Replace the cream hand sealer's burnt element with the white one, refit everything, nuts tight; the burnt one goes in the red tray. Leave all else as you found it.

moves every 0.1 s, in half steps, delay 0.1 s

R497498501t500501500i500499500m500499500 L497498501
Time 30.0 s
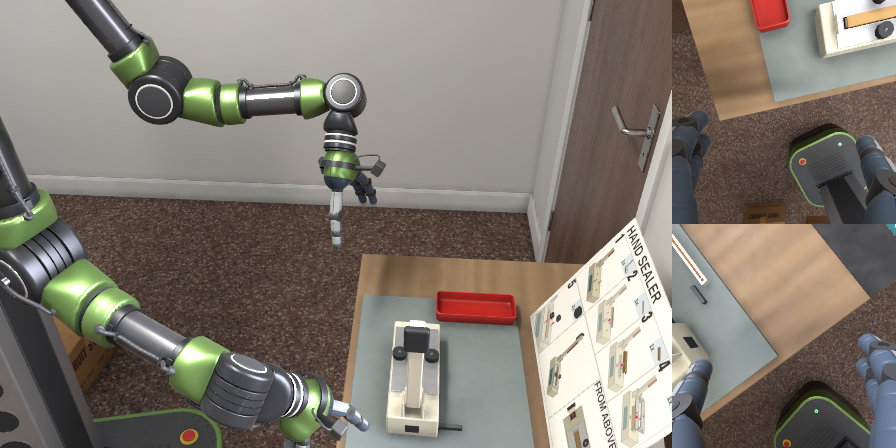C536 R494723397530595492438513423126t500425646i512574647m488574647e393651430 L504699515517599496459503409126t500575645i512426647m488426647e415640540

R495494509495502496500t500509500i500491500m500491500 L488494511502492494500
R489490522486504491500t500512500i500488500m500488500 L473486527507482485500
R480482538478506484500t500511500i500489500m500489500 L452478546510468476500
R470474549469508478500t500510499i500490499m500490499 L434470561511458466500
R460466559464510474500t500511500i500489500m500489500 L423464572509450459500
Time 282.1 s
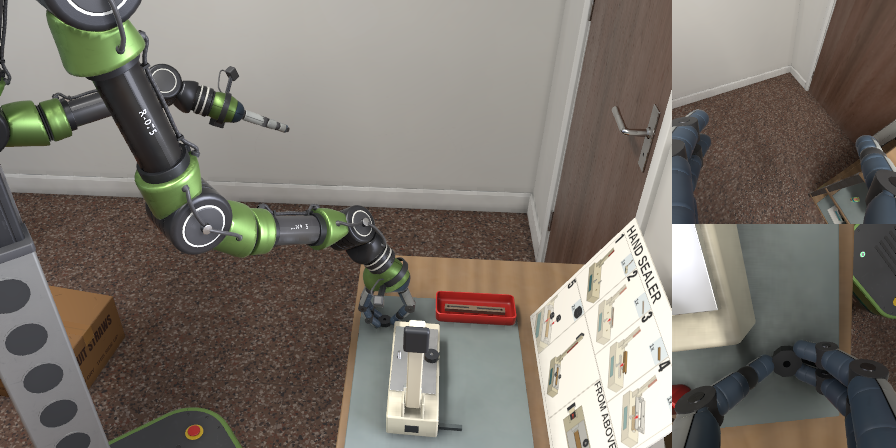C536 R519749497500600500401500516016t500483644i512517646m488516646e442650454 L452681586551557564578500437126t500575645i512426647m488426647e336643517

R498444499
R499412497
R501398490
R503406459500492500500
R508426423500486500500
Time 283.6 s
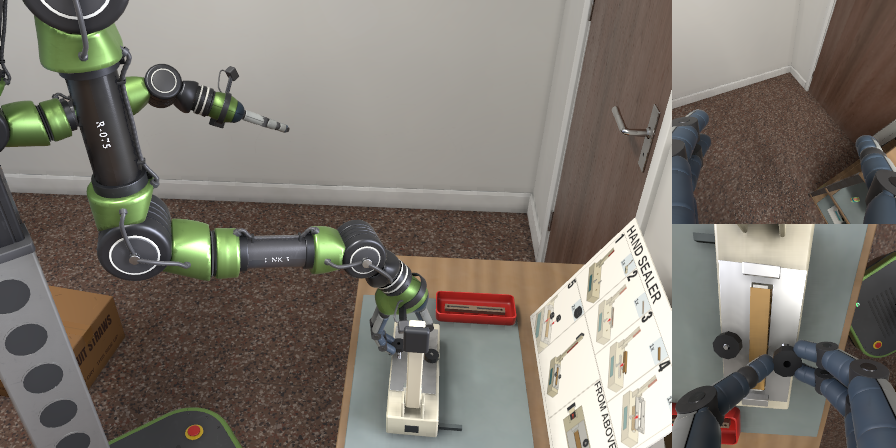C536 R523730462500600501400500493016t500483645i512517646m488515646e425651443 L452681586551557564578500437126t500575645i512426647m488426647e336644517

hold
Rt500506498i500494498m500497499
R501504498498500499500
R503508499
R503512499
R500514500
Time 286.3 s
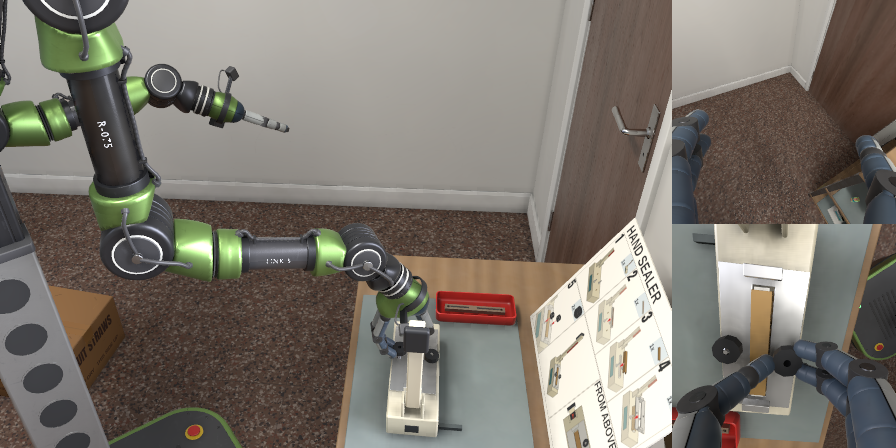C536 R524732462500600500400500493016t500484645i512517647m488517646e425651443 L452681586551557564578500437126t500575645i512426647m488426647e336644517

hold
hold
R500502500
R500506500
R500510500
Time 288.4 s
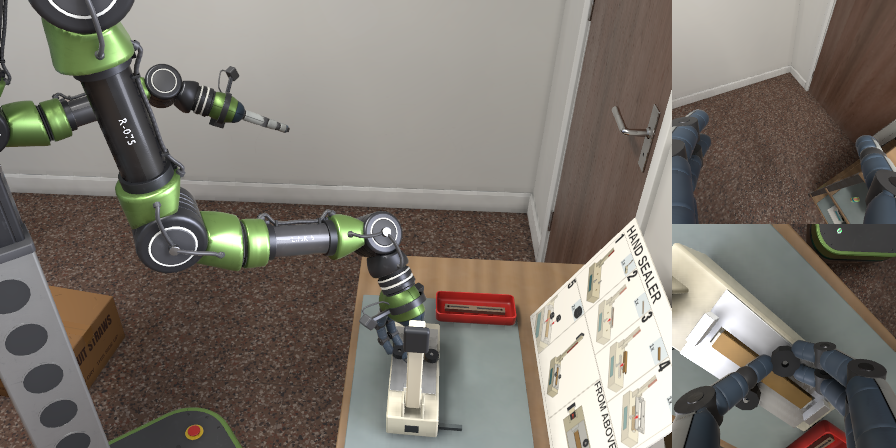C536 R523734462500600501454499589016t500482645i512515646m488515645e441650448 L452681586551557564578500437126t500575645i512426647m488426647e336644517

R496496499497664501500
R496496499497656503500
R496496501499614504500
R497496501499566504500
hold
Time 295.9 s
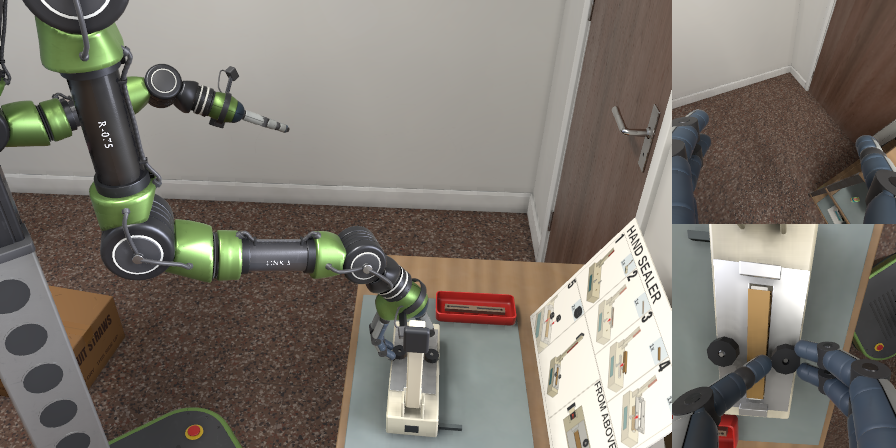C536 R523734462500600500400500494019t500481644i512517646m488518646e426651443 L452681586551557564578500437126t500575645i512426647m488426647e336644517

R498498499500550500500t500506498
R498498499500578500500t500507498i500495499
R498500499500606500500i500495499m500494499
R498498499500630500500t500509497i500495498m500493498
R499498497498646499500t500510497i500495498
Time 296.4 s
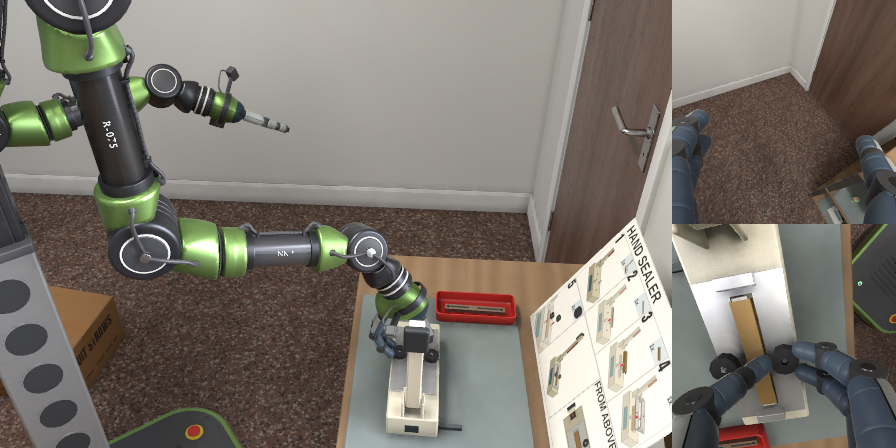C536 R523734462499600500404499529018t500481644i512516646m488516646e428651444 L452681586551557564578500437126t500575645i512426647m488426647e336644517

R499498497498656499500
R499498497498658499500
R498498499498660499500
R498498499497660501500
R498498499497660501500
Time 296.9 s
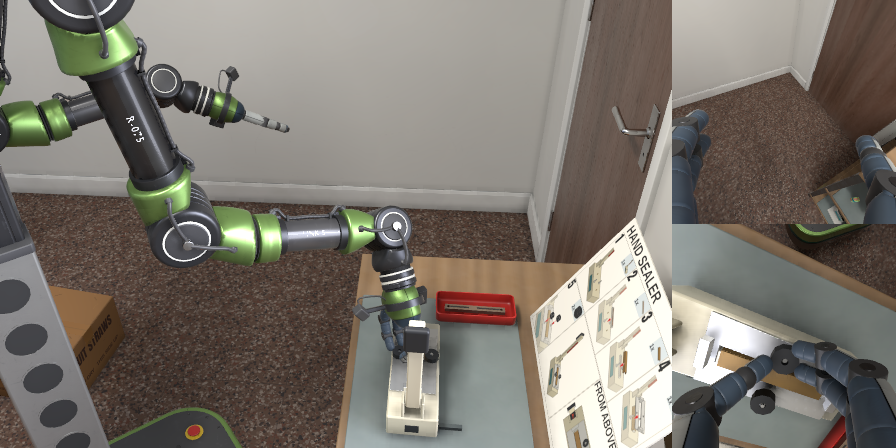C536 R523734462501600501474499596017t500481644i512516646m488516646e442650449 L452681586551557564578500437126t500575645i512426647m488426647e336644517

R496498499499638504500
R496498499499594504500
hold
hold
hold
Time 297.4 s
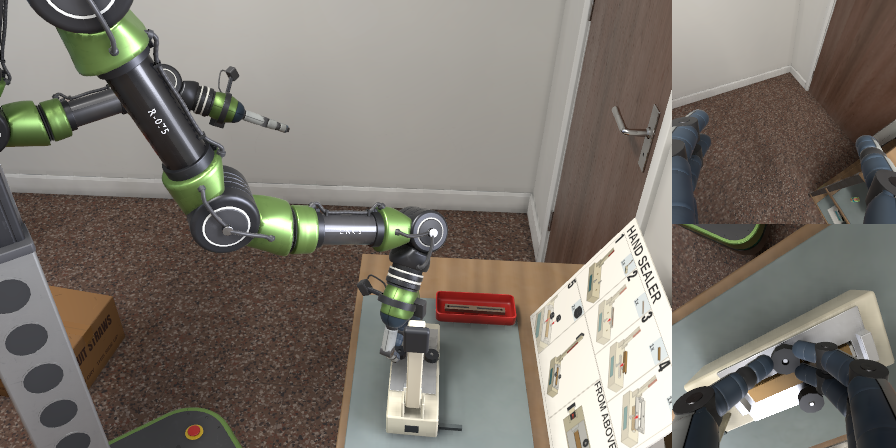C536 R523734462501600500552500585017t500482644i512516646m488517646e455647452 L452681586551557564578500437126t500575645i512426647m488426647e336644517

hold
hold
R497498501500496500500t500505499i500496499m500496499
R499498502500486500500t500501500i500499500m500499500
R499498502500444500500t500499500i500501500m500501500
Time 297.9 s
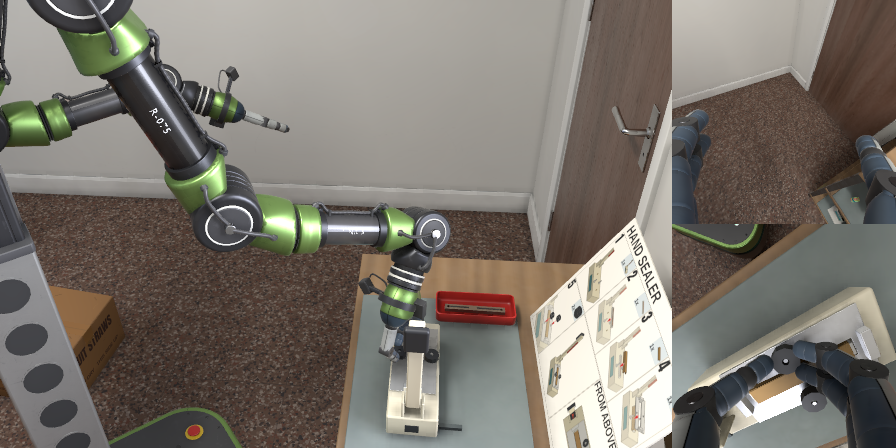C536 R523734462500600500554500584018t500482644i512516646m488517646e456647452 L452681586551557564578500437126t500575645i512426647m488426647e336643517

R500500500500400500500t500499500i500502500m500502500
R500500500500364500500
R500498500501348498500m500501500
R498498499499342497500t500501499
R499496497499338497500
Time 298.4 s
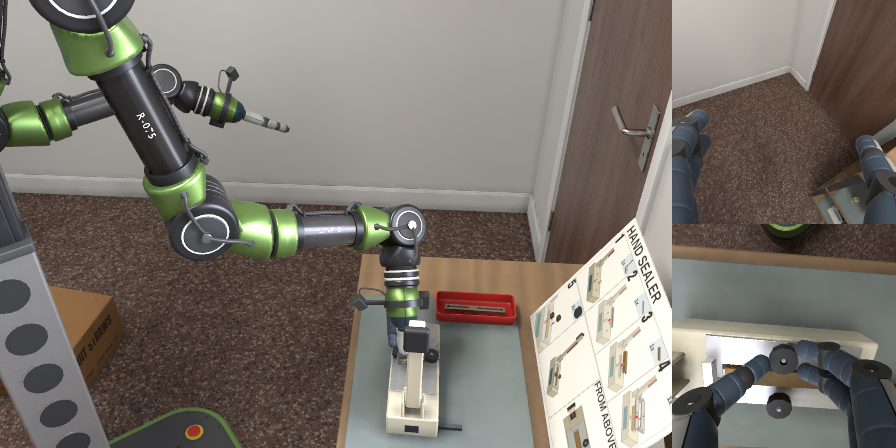C536 R523734462499600501474499597023t500479645i512518646m488519646e443650449 L452681586551557564578500437126t500575645i512426647m488426647e336643517

R498496499499338497500
R500496500499340497500t500502499
R500498500499354496500
R500498500499370496500
R501498498502390494500
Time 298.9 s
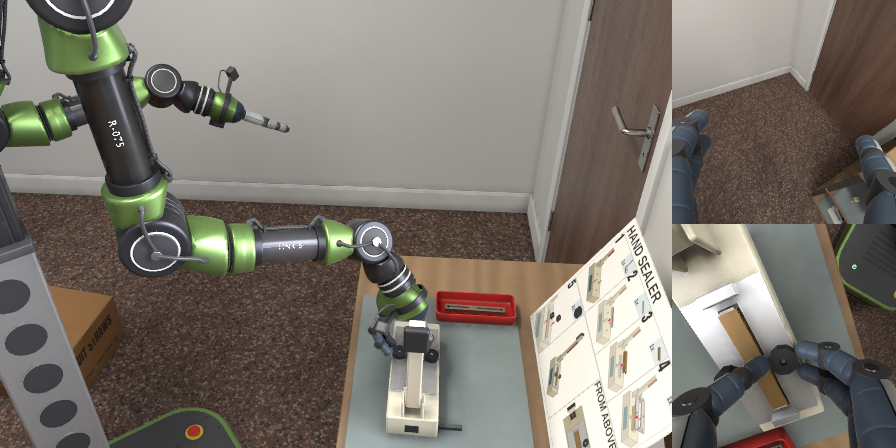C536 R523734462498600500404498527023t500479644i512518646m488519646e429651444 L452681586551557564578500437126t500575645i512426647m488426647e336644517

R501496498502424494500t500502500
R501498498501456496500t500503500
R500498500
hold
hold
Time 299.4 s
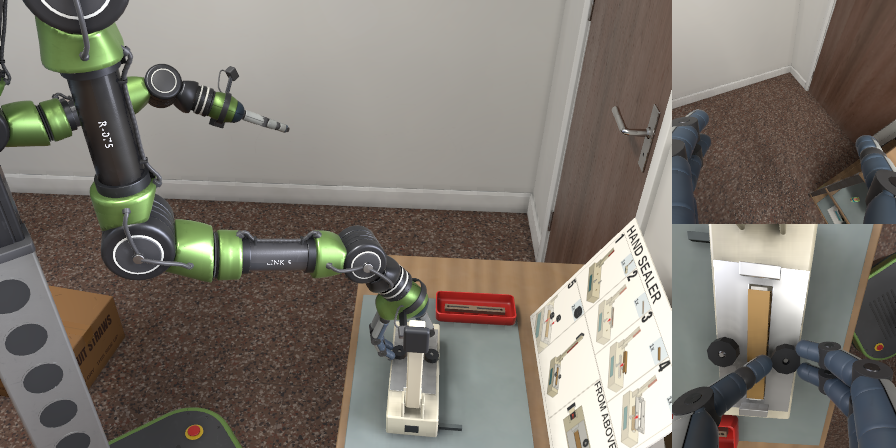C536 R524733462500600499400500493021t500481644i512519646m488519646e426651443 L452681586551557564578500437126t500575645i512426647m488426647e336644517

hold
R498500499500502500500t500498501i500501501m500497501
R498498499500506500500t500501500i500499500m500499500
R498498499500510500500t500505499i500495499m500496499
R498498499500518500500t500509497i500492497m500493497
R498500499500544500500t500505499i500496499m500496499
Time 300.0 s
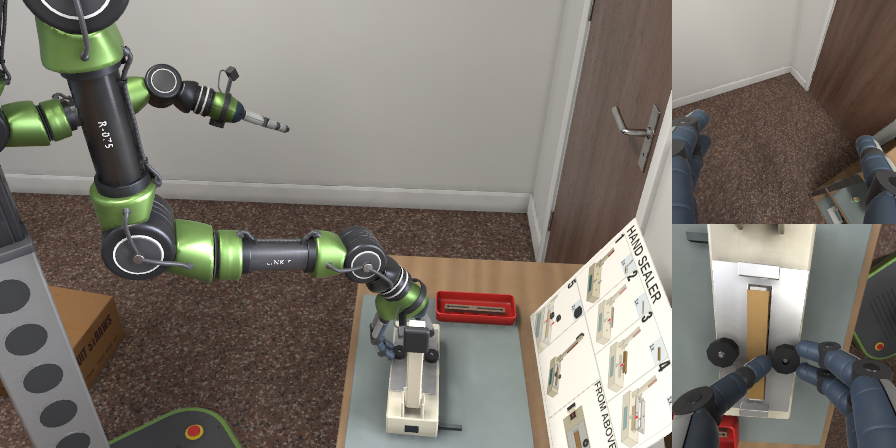C536 R523734462500600500400500496019t500481645i512518646m488517646e426651443 L452681586551557564578500437126t500575645i512426647m488426647e336644517

R498500499500574500500t500505499i500496499m500496499
R498500499500602500500t500506498i500495499
R498498499500626500500t500508497m500496498
R499498497501642498500t500510496i500495498m500495498
R499498497499654497500t500511496i500494498
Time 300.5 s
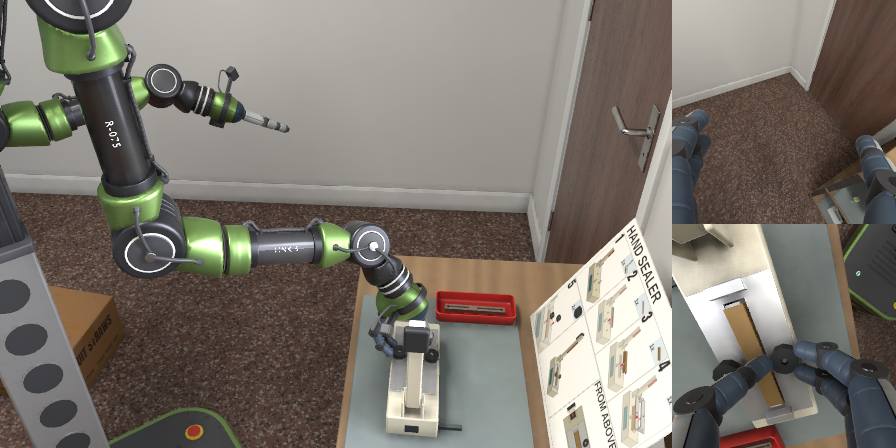C536 R523734462499600501414499550018t500481645i512517646m488515646e432651445 L452681586551557564578500437126t500575645i512426647m488426647e336644517

R499498497498658499500
R496498499497660501500
R496498499497660501500
R496498499497660501500
R496498499497646503500
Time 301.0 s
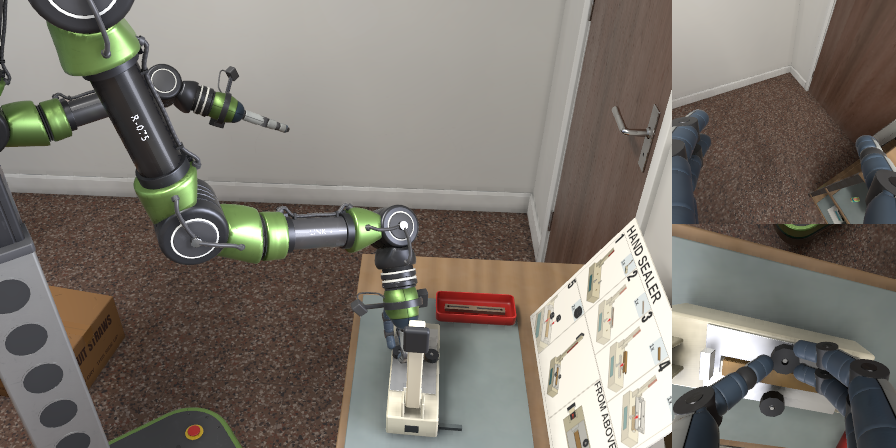C536 R523734462501600501501499600017t500482644i512517646m488516646e448649451 L452681586551557564578500437126t500575645i512426647m488426647e336644517

R498498499499602504500
R498496499499558504500
hold
R497498501
hold
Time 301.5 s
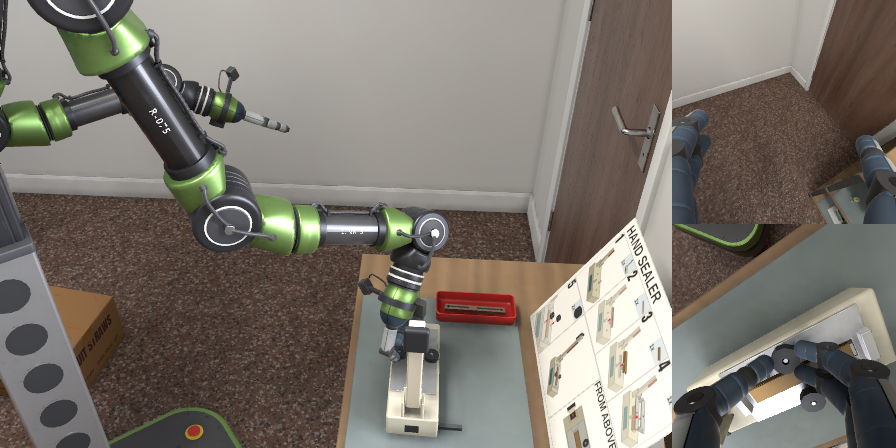C536 R523734462500600499554501584017t500483644i512518646m488516646e456647452 L452681586551557564578500437126t500575645i512426647m488426647e336643517

hold
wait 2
R497498501500496500500t500508497
R498498499500484500500t500504499i500497499m500498499
R500498500501444498500t500499500i500501500m500501500
R500498500501400498500t500498500i500502500m500502500
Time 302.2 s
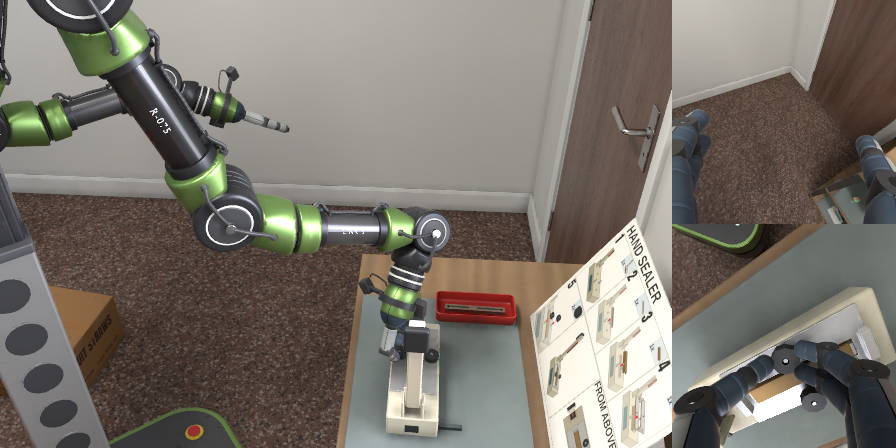C536 R523734462500600500551501586018t500482644i512518646m488516646e455647452 L452681586551557564578500437126t500575645i512426647m488426647e336643517

R499498502500364500500
R498498499500348500500
R498498499498340499500
R501498498499338497500
R498498499499338497500
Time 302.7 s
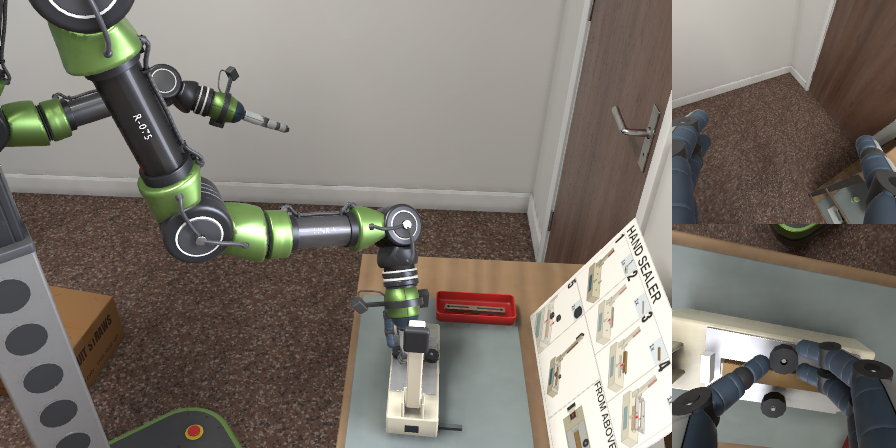C536 R523734462499600501463499593022t500479645i512519646m488518646e439650448 L452681586551557564578500437126t500575645i512426647m488426647e336643517

R498498499499342497500t500502499
R498498499499356496500
R500498500501370496500
R501498498501388496500
R503498499502422494500t500503500
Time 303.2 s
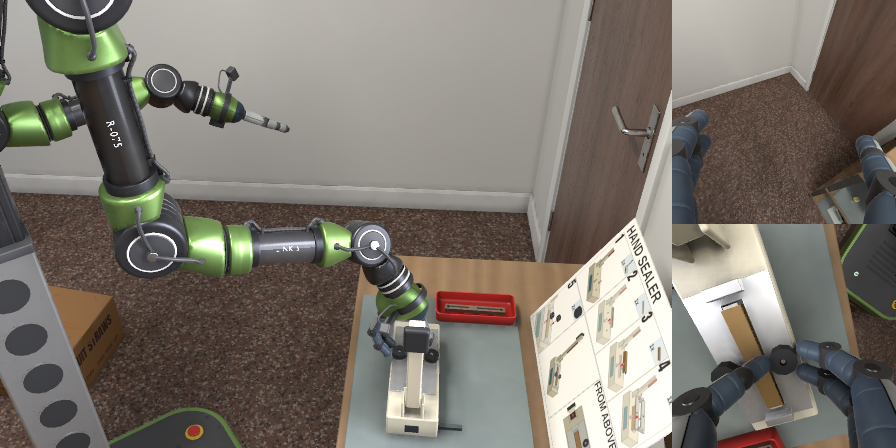C536 R523734462498600500402498519022t500479644i512520646m488518646e427651443 L452681586551557564578500437126t500575645i512426647m488426647e336644517

hold
hold
R498498499
R498498499500498500500
hold
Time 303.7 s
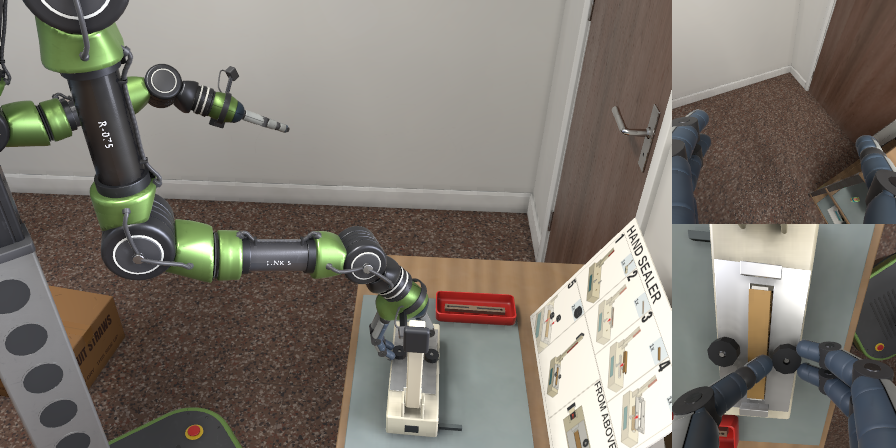C536 R524734462500600500400500493021t500481644i512520646m488519646e426651443 L452681586551557564578500437126t500575645i512426647m488426647e336644517

Rt500501499
Rt500498501i500497501m500501501
R498500499500502500500t500501500i500499500m500499500
R498500499500504500500t500505499i500496499m500496499
R498500499500510500500
R498498499500518500500t500503499i500498499m500497499
R496500499500546500500t500504499i500497499m500497499
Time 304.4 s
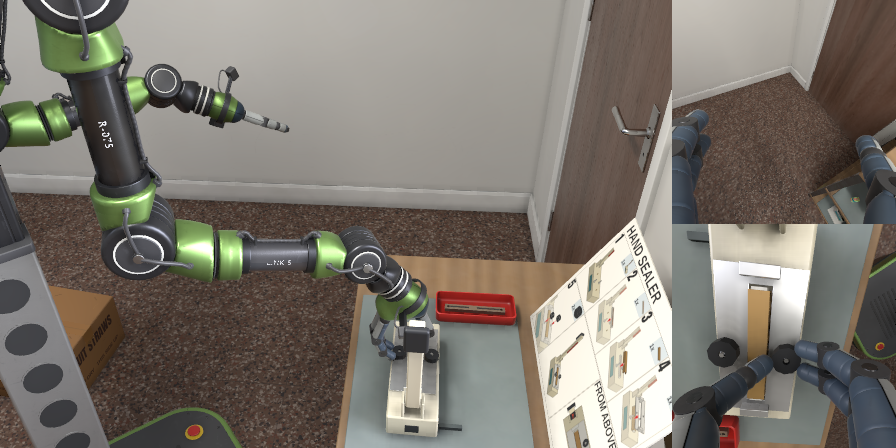C536 R524734462500600500400500496019t500482644i512518646m488518646e426651443 L452681586551557564578500437126t500575645i512426647m488426647e336644517

R496498499500574500500t500505499i500496499m500496499
R496500499500602500500t500506498m500495499
R498498499500624500500t500507498i500497499
R499500497500642500500t500509497i500497499m500496499
R499498497498654499500t500510496i500496498m500496498
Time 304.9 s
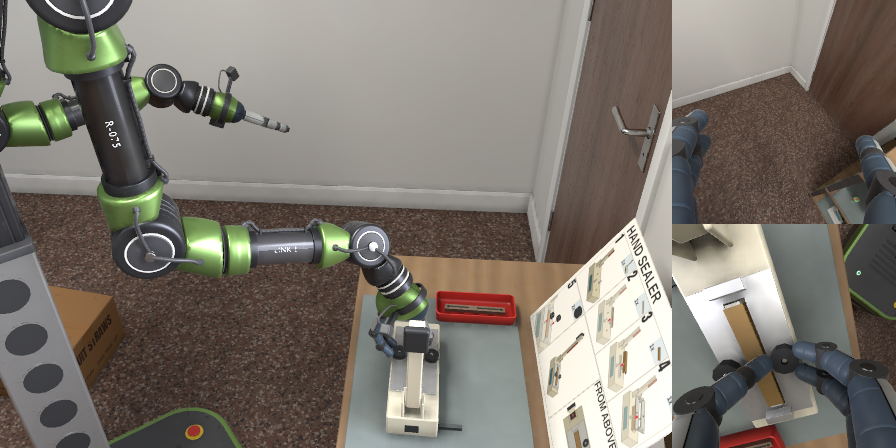C536 R523734462499600501413499550018t500481645i512516646m488516646e432651445 L452681586551557564578500437126t500575645i512426647m488426647e336644517

R497498497498658499500
R496498499496660499500t500511496i500494498m500494498
R496498499497660501500
R496498501497660501500
R496498501499646504500
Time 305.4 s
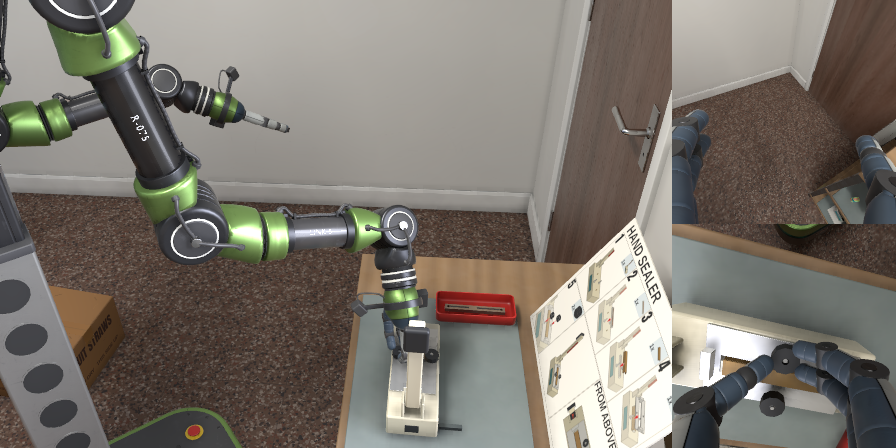C536 R523734462501600501501499600017t500482644i512516645m488516645e448649451 L452681586551557564578500437126t500575645i512426647m488426647e336644517

R496496501499604504500
hold
hold
hold
R497498501
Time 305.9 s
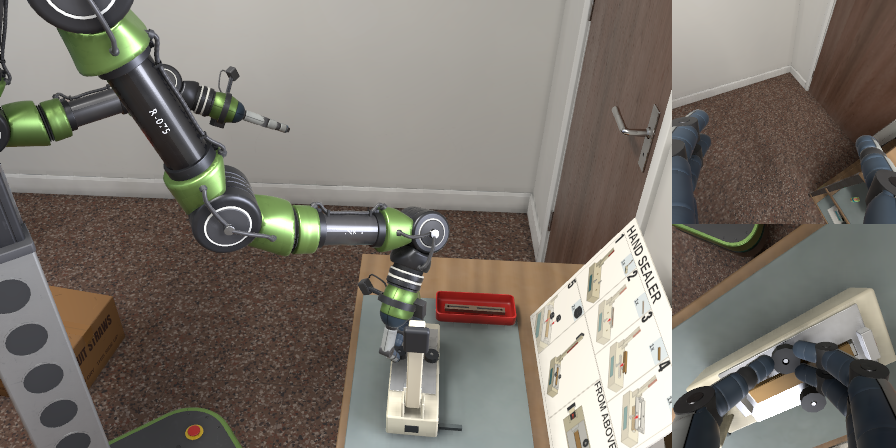C536 R523734462500600500554500584017t500483644i512516646m488517646e456647452 L452681586551557564578500437126t500575645i512426647m488426647e336643517

hold
Rt500506498i500496499m500495499
R499498502500496500500t500501500i500499500m500499500
R499498502500478500500t500499500i500501500m500501500
R499500502500436500500t500498500i500502500m500502500
R500500500500392500500
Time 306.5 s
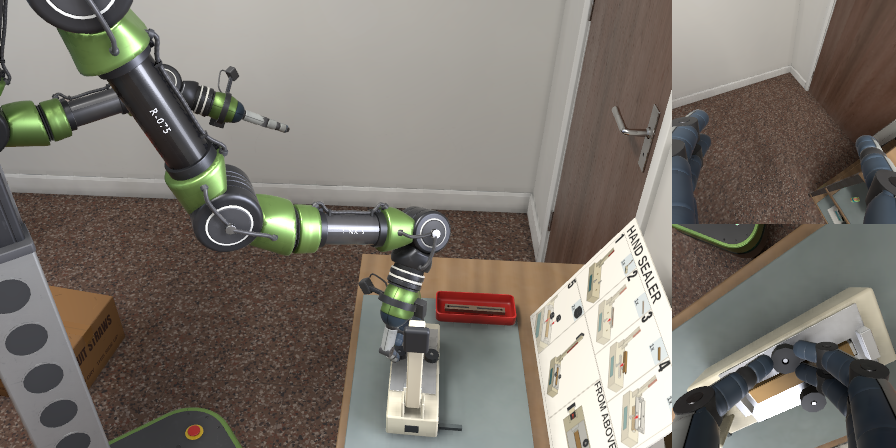C536 R523734462500600500550500587020t500481645i512517646m488517646e455647452 L452681586551557564578500437126t500575645i512426647m488426647e336643517

R500500500500360500500
R499498497500346500500
R498498499499340497500t500502500
R499498497499338497500t500502499
R498498499499338497500t500503499
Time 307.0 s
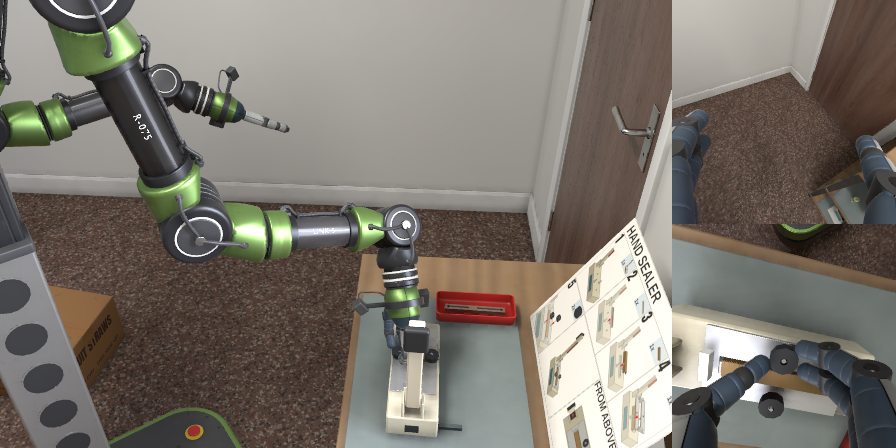C536 R523734462499600501460499591023t500479645i512519646m488519646e439651448 L452681586551557564578500437126t500575645i512426647m488426647e336643517

R500496500499342497500
R500496500499358496500
R500496500502372494500
R500498500502394494500t500503499
R500498500502430494500
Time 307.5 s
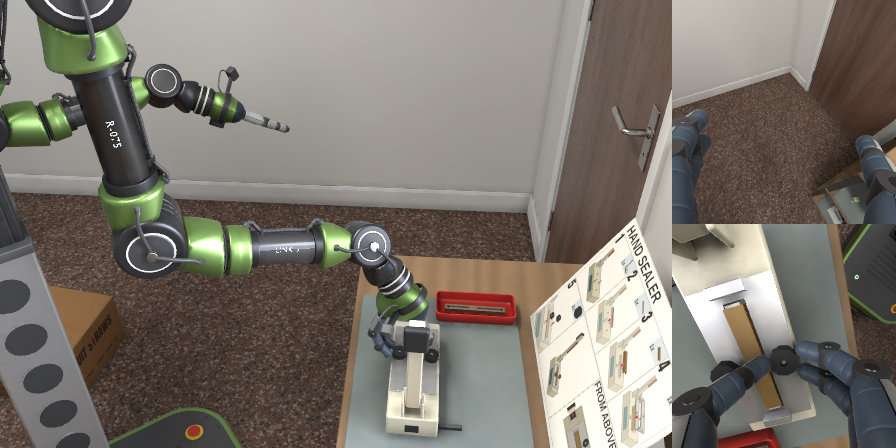C536 R523734462498600499401498516022t500480644i512519646m488519646e427651443 L452681586551557564578500437126t500575645i512426647m488426647e336644517

R502498501501462496500
R500498500t500503499
hold
hold
hold
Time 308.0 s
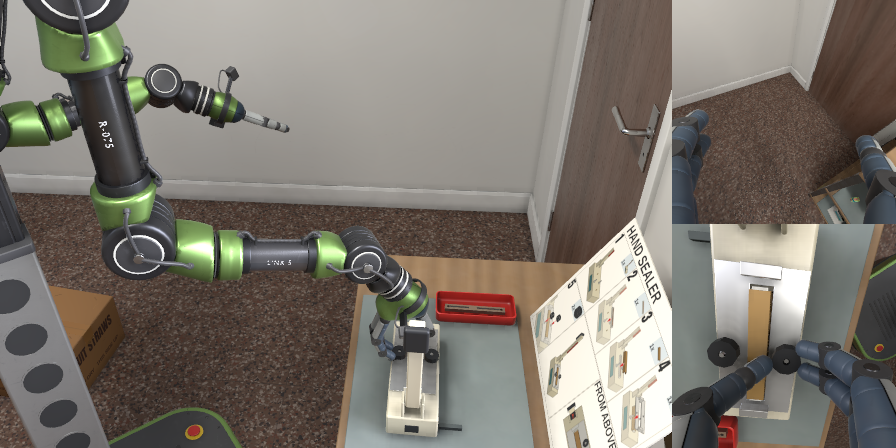C536 R524734462500600499400500493021t500481644i512519646m488519646e426651443 L452681586551557564578500437126t500575645i512426647m488426647e336644517

hold
Rm500499499
hold
R496498501t500501500
hold
Rm500499500
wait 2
R498500499500502500500t500497501i500497500m500498501
R498500499500504500500m500497501
R498500499500510500500i500501501m500502501
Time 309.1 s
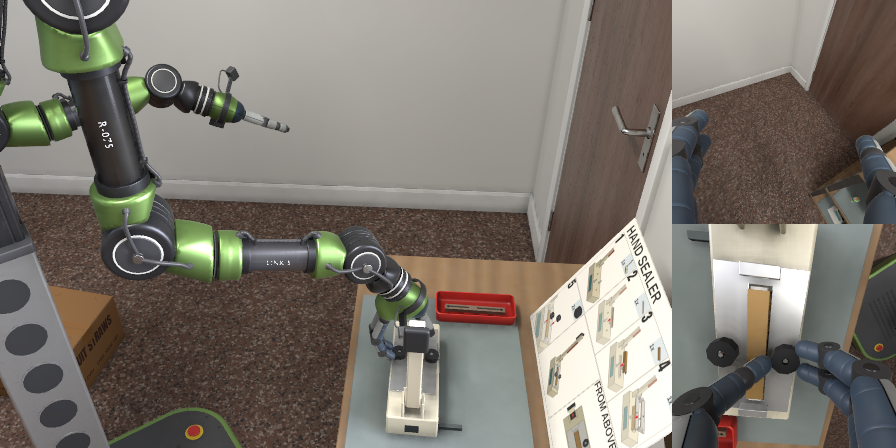C536 R523734462500600500400500494022t500479645i512517646m488518646e426651443 L452681586551557564578500437126t500575645i512426647m488426647e336644517

R498498499500518500500t500504499i500499499m500499499
R498498499500546500500t500509498i500495498m500496498
R498498499500574500500t500512496i500492497m500492497
R498500499500600500500
R496498499500624500500
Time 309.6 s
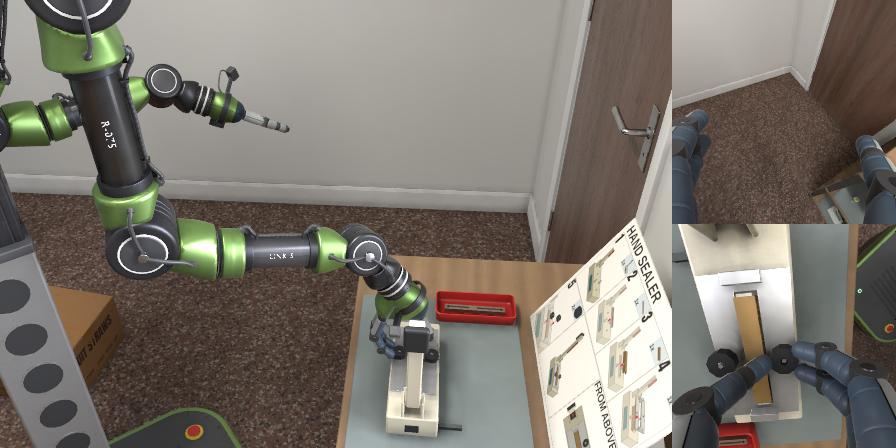C536 R523734462499600500404499526017t500481644i512515645m488515645e428651444 L452681586551557564578500437126t500575645i512426647m488426647e336644517

R497498497499642497500t500510497m500495499
R497498497499654497500
R497498497496660499500i500495499
R496498499498660499500
R496498499497660501500
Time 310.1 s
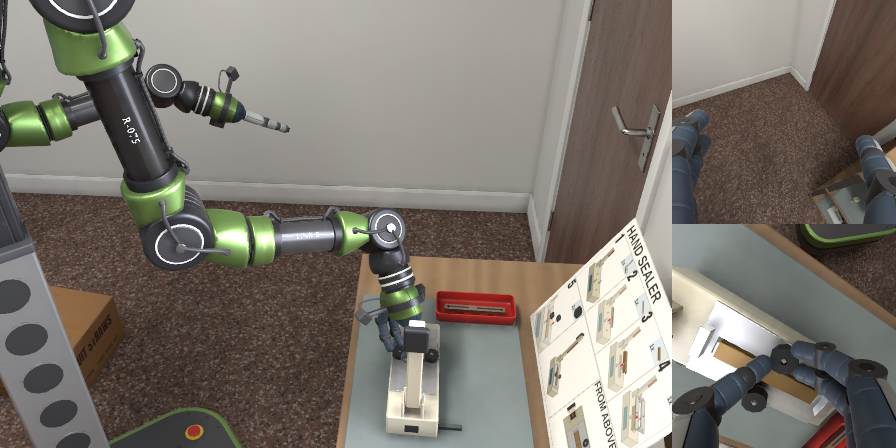C536 R523734462501600501470499595017t500481644i512515645m488515646e441650449 L452681586551557564578500437126t500575645i512426647m488426647e336644517

R496498499499660502500
R494498498499646504500
R494498498499604504500
hold
hold
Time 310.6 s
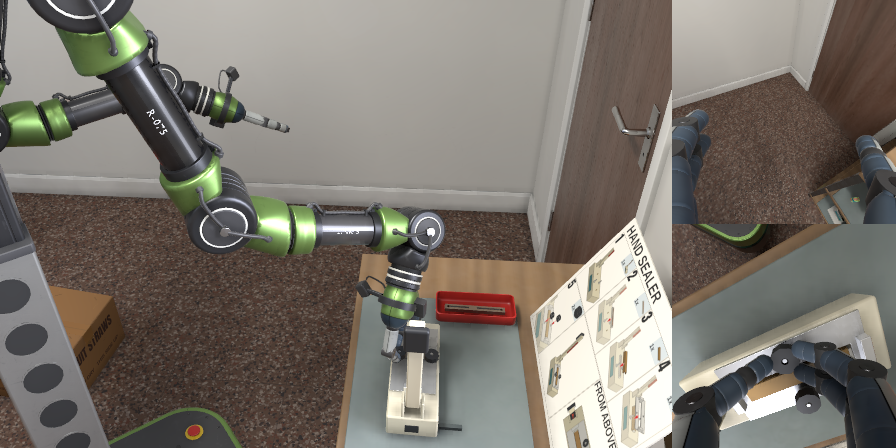C536 R523734462501600500552499586017t500482644i512516646m488516646e455647452 L452681586551557564578500437126t500575645i512426647m488426647e336643517

R496498501t500507497m500495498
Rt500508497i500493498m500494498
hold
Rt500505498i500495498m500495498
R497498501500494500500t500501500i500499500m500499500
R497498501500478500500t500499500i500501500m500501500
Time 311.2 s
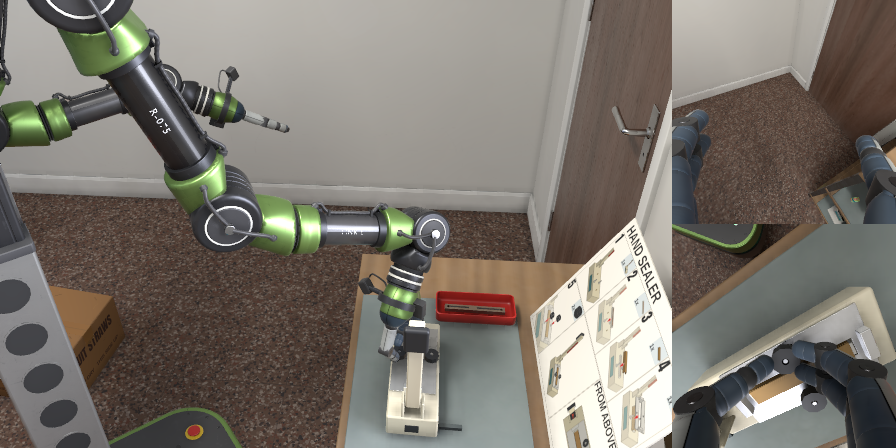C536 R523734462500600500555500584017t500482644i512516646m488516646e456647452 L452681586551557564578500437126t500575645i512426647m488426647e336643517

R497500501500434500500t500498500i500502500m500502500
R498500499500392500500
R498500499500360500500
R500498500500346500500
R500498500498340499500
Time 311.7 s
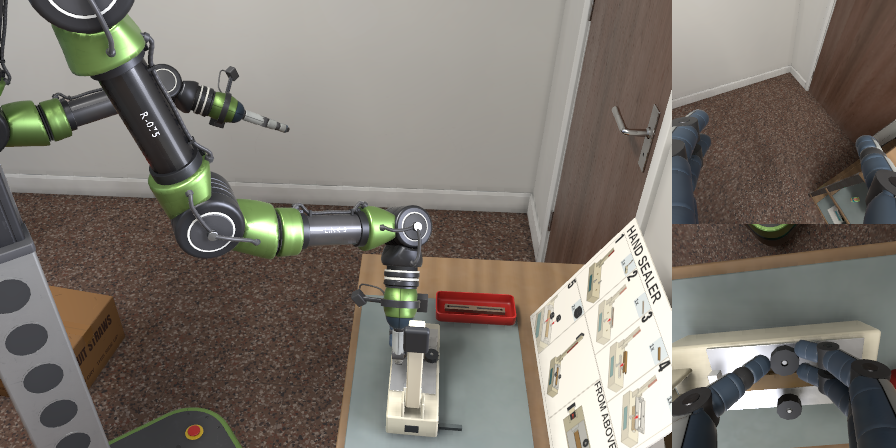C536 R523734462499600501491499600022t500479644i512518646m488518646e446649450 L452681586551557564578500437126t500575645i512426647m488426647e336643517

R501498498499338497500
R500498500499336497500
R500496500499342496500
R500496500499358496500t500502499
R500496500502374494500
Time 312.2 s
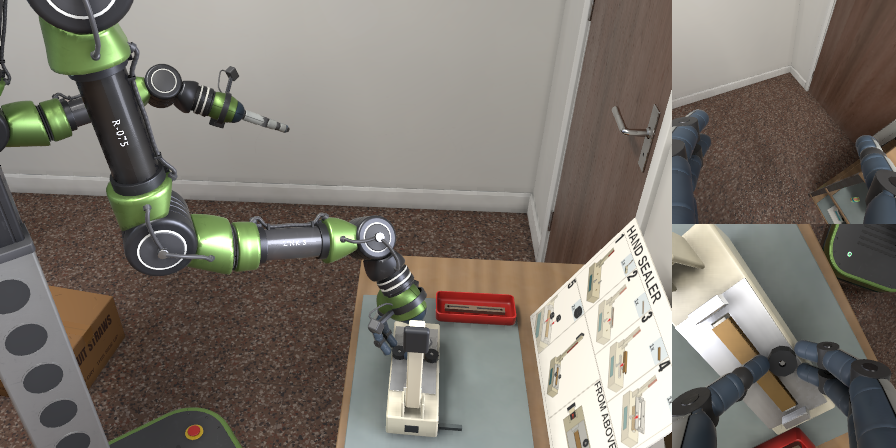C536 R523734462498600500408498540023t500478644i512518646m488519646e430651444 L452681586551557564578500437126t500575645i512426647m488426647e336644517

R502496501502394494500t500503499
R502496501502428494500
Rt500504499
hold
hold
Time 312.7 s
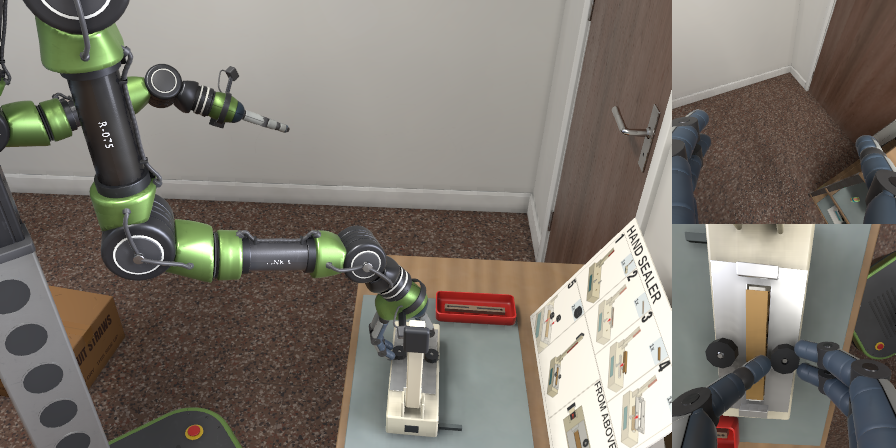C536 R523734462500600500400500493021t500480644i512518646m488519646e426651443 L452681586551557564578500437126t500575645i512426647m488426647e336644517

Rt500502500
hold
Rt500497502i500497501m500497501
R498500499500502500500t500501501i500498500m500498500
R498500499500506500500t500505498i500495498m500495498
R498500499500510500500t500511496i500493497m500493497
R498500499500524500500
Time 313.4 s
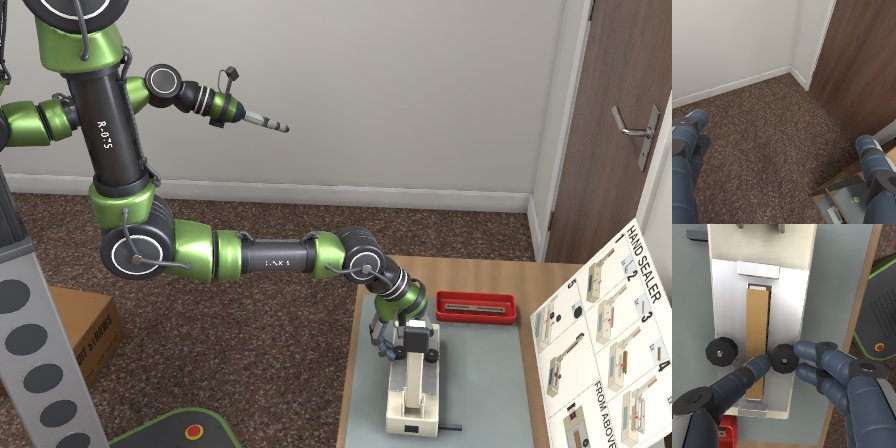C536 R523734462500600500400500494019t500480645i512516646m488517646e426651443 L452681586551557564578500437126t500575645i512426647m488426647e336644517

R498498499499552502500t500510497i500493498m500493498
R496498499500580500500
R496498499500606500500
R498498499500628500500
R499498497500646500500
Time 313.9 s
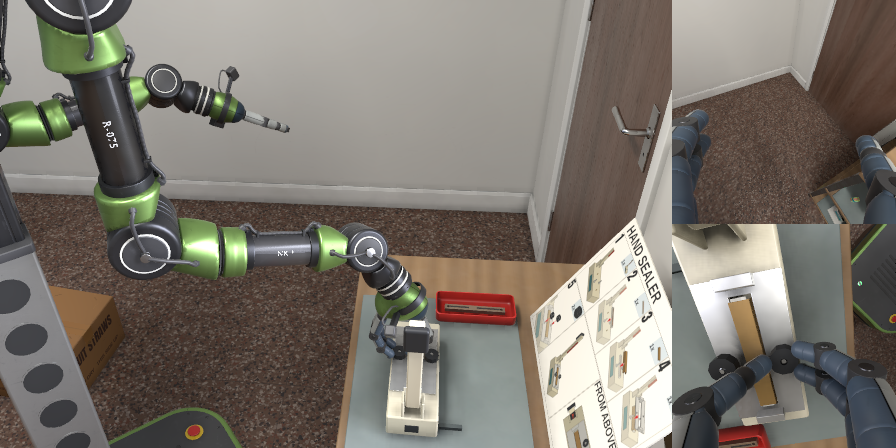C536 R523734462499600500407499537018t500480645i512515646m488516646e430651444 L452681586551557564578500437126t500575645i512426647m488426647e336644517

R499498497498656499500
R497498497496660499500
R496498499496660499500
R496498499497660501500
R496498499499660502500
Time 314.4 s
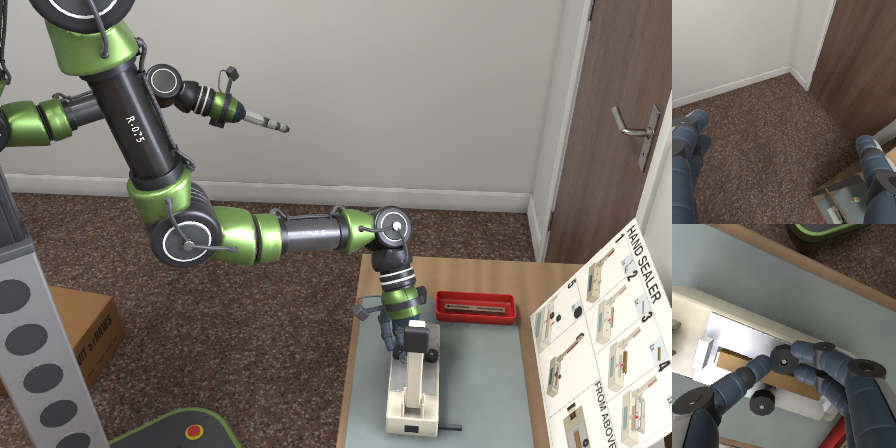C536 R523734462501600501484499599017t500481645i512515646m488516646e445649450 L452681586551557564578500437126t500575645i512426647m488426647e336644517

R496498499499638504500
R496498499499592504500
R496498499499548504500
Rt500508497i500496499m500495499
Rt500509497i500495498m500494498
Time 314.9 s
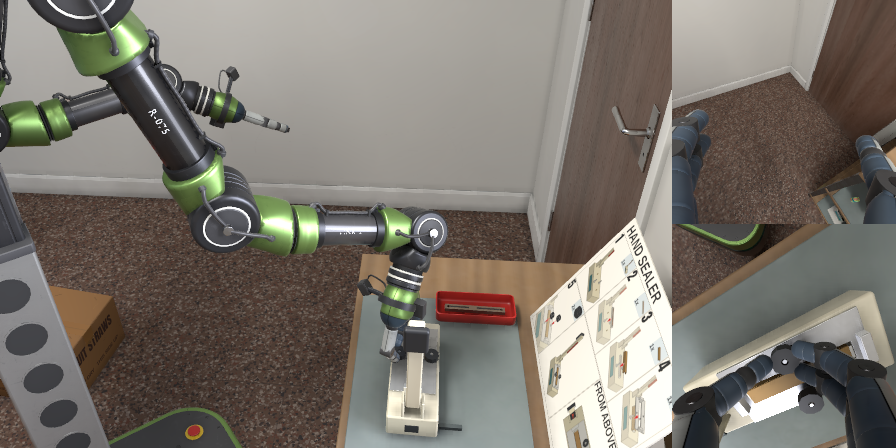C536 R523734462500600500553500585017t500481644i512515646m488516646e456647452 L452681586551557564578500437126t500575645i512426647m488426647e336643517

Rt500510497i500494498m500492498
Rt500509497
R498498499500498500500t500505499i500496499m500495499
R498498499500494500500t500500499i500499500m500499500
R498500499500470500500t500498500i500501500m500501500
